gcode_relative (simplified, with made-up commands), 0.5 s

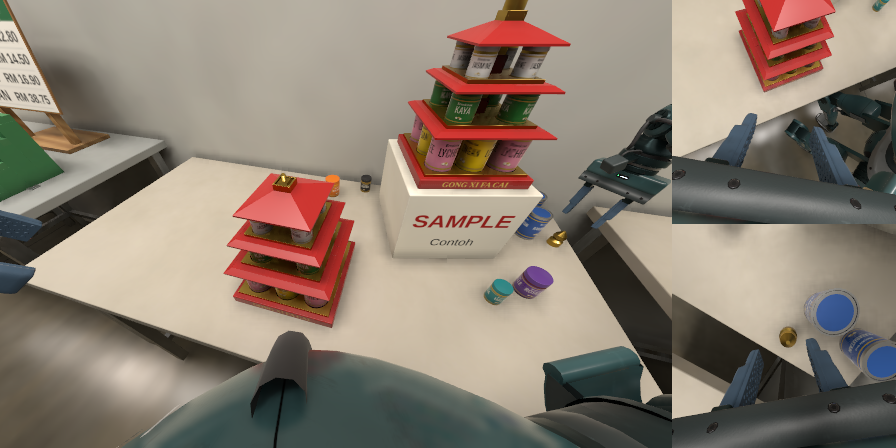R 401 -662 846, -5 13 -99, 94 33 0, 49. L 274 232 1056, 25 -43 -87, -87 -50 0, 60. Base. Head -10 44. Camera 110 -14 1201, 71 -12 -69, -17 -99 0

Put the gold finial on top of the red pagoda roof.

T1 G91 G1 X1.5 Y-2.3 Z-32.8
